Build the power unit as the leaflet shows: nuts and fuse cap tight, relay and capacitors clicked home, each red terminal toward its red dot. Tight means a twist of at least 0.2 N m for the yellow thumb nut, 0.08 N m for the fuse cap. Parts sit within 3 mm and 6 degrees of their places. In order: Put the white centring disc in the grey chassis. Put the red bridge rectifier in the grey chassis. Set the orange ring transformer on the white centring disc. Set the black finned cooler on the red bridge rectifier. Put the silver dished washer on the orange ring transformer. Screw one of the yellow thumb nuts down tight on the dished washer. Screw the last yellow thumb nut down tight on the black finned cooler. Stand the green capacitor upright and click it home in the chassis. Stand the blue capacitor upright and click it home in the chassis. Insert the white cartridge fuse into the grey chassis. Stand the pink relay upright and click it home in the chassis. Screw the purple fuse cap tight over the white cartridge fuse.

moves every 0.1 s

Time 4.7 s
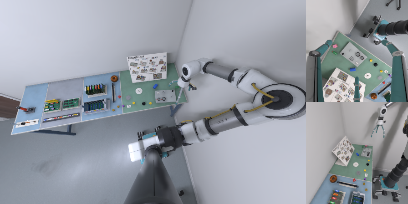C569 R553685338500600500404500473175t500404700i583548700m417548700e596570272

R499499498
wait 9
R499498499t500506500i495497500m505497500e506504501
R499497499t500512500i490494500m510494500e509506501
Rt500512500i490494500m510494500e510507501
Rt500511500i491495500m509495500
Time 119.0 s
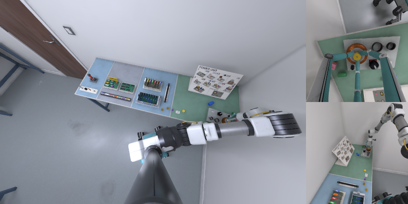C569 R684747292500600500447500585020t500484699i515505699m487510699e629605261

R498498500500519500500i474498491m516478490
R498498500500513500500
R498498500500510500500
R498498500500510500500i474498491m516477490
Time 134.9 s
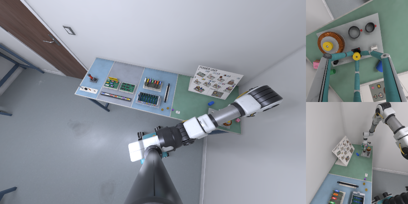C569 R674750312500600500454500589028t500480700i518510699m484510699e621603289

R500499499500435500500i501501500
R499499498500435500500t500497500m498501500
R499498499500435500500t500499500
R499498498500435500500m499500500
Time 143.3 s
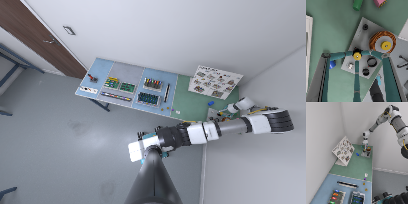C569 R673750312500600500464500407034t500477699i520511700m480511700e631609266

R499499499500434500500
R499499499500435500500
R498498499500435500500
R499498499500435500500
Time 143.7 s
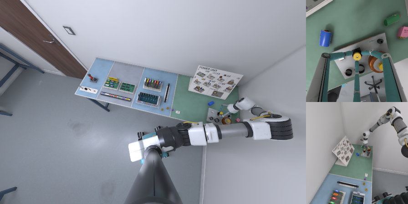C569 R673750312500600500540500408034t500477699i520511700m480511700e633613260

R499498499500434500500
R499499499500434500500
R498499499499434500500
R499499499500435500500
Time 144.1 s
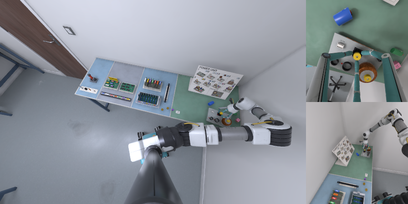C569 R673750312500600500593500464034t500477699i520511700m480511700e635618254

R499498500500435500500
R499498499500438500500
R499498499500456500500
R498499500500477500500
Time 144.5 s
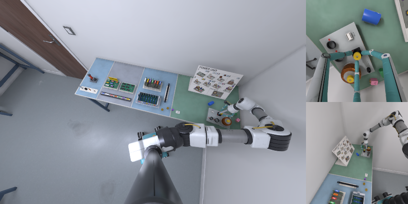C569 R674750312500600500596500528034t500477699i520511700m480511700e636621250

R498499500
Rt500502500i497499500m503499500
Rt500505500i495497500m504498500
Rm504498500
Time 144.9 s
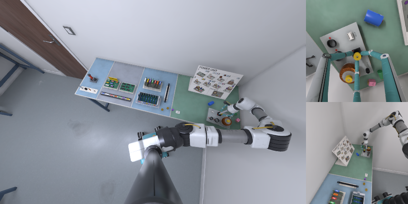C569 R673750312500600500595500531027t500481699i517510700m483510700e636622249

Rt500505500i495497500m504497500
Rt500505500i499500500m504497500
Rt500505500m501500500
Rt500503499i493496498m505497498
Rt500507497i487492495m511494496
Rt500509496i483490494m515491494
Rt500510496i484491494
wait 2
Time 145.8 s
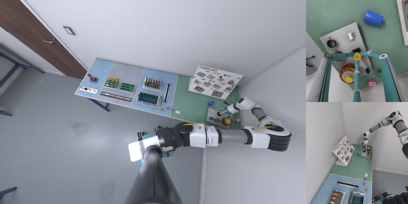C569 R673750312500600500595500530021t500484699i515508700m486509699e636622249

R499498500500521500500
R499498500500543500500t500510497i484491494
R498498500500560500500i483492494
R498498501500564499500t500511497m515491495
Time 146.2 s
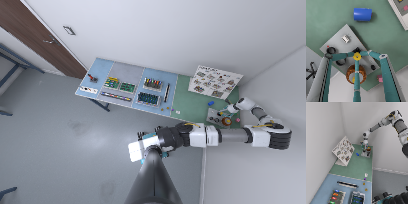C569 R673750312500600500600500492021t500484699i515508700m486509699e635620252

R499498501500565499500i482492493m515490494
R499498500500565500500
R499498500500565500500
R499498500500565500500
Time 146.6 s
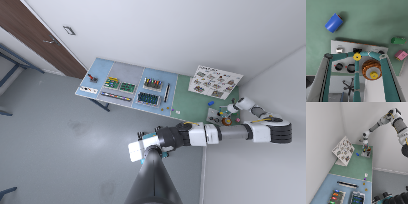C569 R673750312500600500566500425020t500484699i514509699m485508699e634615257

R499498500500565500500
R499498501500565500500
R499498500500565500500
R499498500500565499500
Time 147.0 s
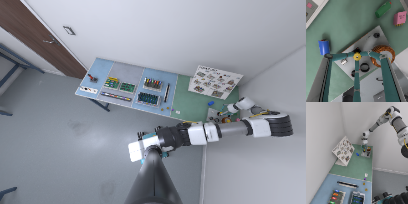C569 R673750312499600499494499400020t500484699i514509699m485508699e632612263

R499498500500565499500i484491494m516491494
R499498500500564499500
R499498500501564500500
R499498500501565500500
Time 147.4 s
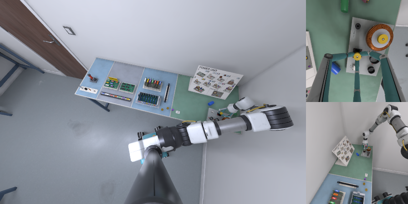C569 R674750312500600500427499432020t500485699i515508700m486509699e629608270

R499498500500565500500
R499498500500565500500
R499498500500565500500
R499498500500565500500
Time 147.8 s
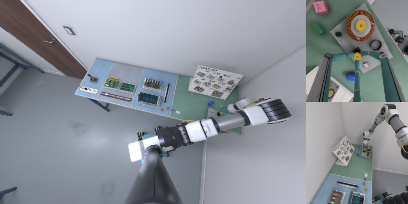C569 R674750312499600500400499493020t500484699i516508700m487509699e627606277

R499498499500564500500
R499498500500564500500t500511496i481493493m514490494
R498498500500564499500
R498498500500565499500
